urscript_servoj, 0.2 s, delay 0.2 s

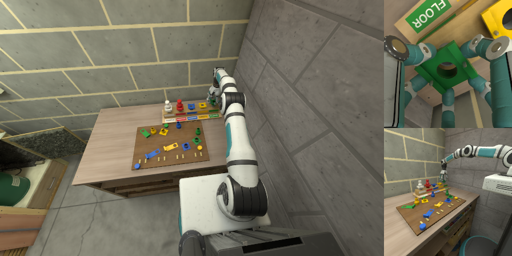R joints 8 72 37 0 72 -10, 796 -104 136, -1 0 -100, 100 3 -1, 55, tips 0 -36 147, 35 -12 146, 21 29 146, -20 29 146, -33 -11 146. Torso joints 760. Base. Head -7 54. Camera 16 178 876, 58 -7 -81, -12 -99 0
servoj([0.1405, 1.2545, 0.6376, -0.0013, 1.2562, -0.1662])
rq_move(166)
set_thumb([0.000, -0.036, 0.147])
set_index([0.035, -0.012, 0.146])
set_middle([0.021, 0.029, 0.146])
set_ring([-0.020, 0.029, 0.146])
set_little([-0.033, -0.011, 0.146])
set_torso([0.760])
set_base([0.000, 0.000, 0.0000])
set_head([-0.1200, 0.9482])

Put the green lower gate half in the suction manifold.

servoj([0.1415, 1.2962, 0.6166, -0.0016, 1.2387, -0.1693])
rq_move(190)
set_thumb([0.000, -0.024, 0.142])
set_index([0.021, -0.010, 0.141])
set_middle([0.018, 0.019, 0.142])
set_ring([-0.016, 0.016, 0.142])
set_little([-0.018, -0.008, 0.140])
